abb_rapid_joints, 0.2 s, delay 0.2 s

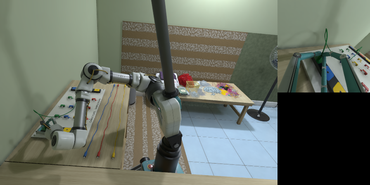R joints 126 -1 -130 94 74 -111 -117, 741 -114 59, 43 -84 -33, -90 -44 -4, 3, tips 0 -16 199, 3 -1 199, -3 3 198. Torso joints 137. Base. Camera 465 718 732, -25 -83 -49, -97 24 8
MoveAbsJ [126.4,-1.2,-130.4,93.9,74.0,-111.0,-117.0], vmax, fine, tool0;
g_MoveTo 3.5;
Set_thumb [0.0,-16.2,198.6];
Set_index [3.1,-1.4,198.6];
Set_middle [-3.5,3.4,198.2];
Set_torso [137.4];
Set_base [0.0,0.0,0.0];

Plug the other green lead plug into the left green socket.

MoveAbsJ [127.0,-0.9,-129.9,93.6,74.8,-110.9,-118.5], vmax, fine, tool0;
g_MoveTo 0.0;
Set_thumb [0.0,-11.4,198.1];
Set_index [2.3,1.2,197.8];
Set_middle [-4.7,2.3,197.3];
Set_torso [136.4];
Set_base [-0.2,0.0,0.0];
